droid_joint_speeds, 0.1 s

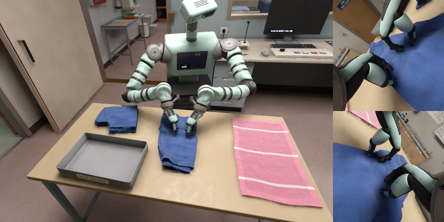R joints 47 42 -29 118 66 -102 69, 536 -145 17, 3 1 -100, 96 29 3, 19, tips 13 24 104, 18 55 106, 3 55 105. L joints 73 25 -52 91 66 -82 55, 563 -61 17, 3 -2 -100, -76 65 -4, 19, tips 13 -23 105, 18 -55 105, 3 -55 105. Torso joints 158. Base. Camera 1223 -174 653, -80 0 -60, 3 100 -5

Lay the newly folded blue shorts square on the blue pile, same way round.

[-0.01, 0.03, 0.02, 0.02, 0.03, 0.00, 0.00, 0.77, 0.000, 0.000, 0.000, 0.000, 0.000, 0.000, 0.000, 0.000, 0.000, -0.01, 0.01, 0.00, -0.01, 0.00, 0.01, -0.02, 0.76, 0.000, 0.000, 0.000, 0.000, 0.000, 0.000, 0.000, 0.000, 0.000, -0.001, 0.000, 0.000, 0.00]
